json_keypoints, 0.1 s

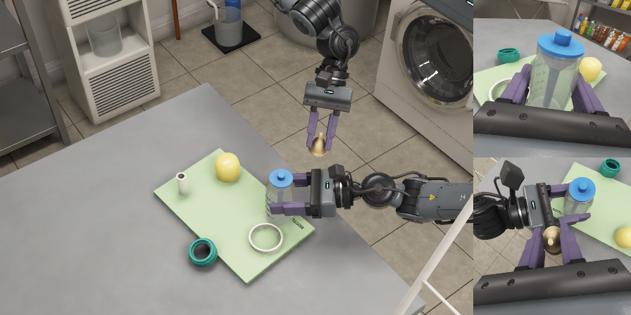R 410 11 968, 50 41 -76, 70 -71 7, 27. L 521 18 882, 75 -64 -17, -65 -76 0, 62. Camera 1011 632 1891, -36 -56 -75, -83 56 -3
{"right": {"points": [350.5, -38.7, 1060.0, 393.7, 27.5, 966.6, 426.7, -6.1, 970.1]}, "left": {"points": [431.5, 94.8, 902.9, 494.6, -13.2, 882.2, 547.9, 48.9, 882.4]}}

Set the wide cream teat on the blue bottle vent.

{"right": {"points": [406.0, -36.4, 1078.8, 443.2, 28.3, 982.1, 475.2, -4.1, 983.5]}, "left": {"points": [431.9, 94.7, 903.0, 498.1, -9.7, 882.2, 545.0, 44.8, 882.4]}}
